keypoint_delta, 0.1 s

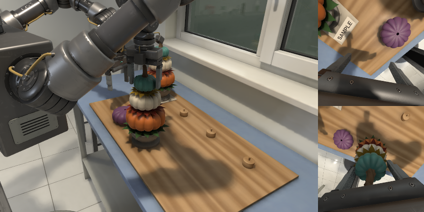R -43 324 777, 0 100 0, 92 0 -38, 89. L -178 439 1036, 0 100 0, -50 0 -86, 110. Base. Camera 583, 1 47 88, 100 -2 0

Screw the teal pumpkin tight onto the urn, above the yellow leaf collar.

R501500500493500442507500558 L500500500 B500500500
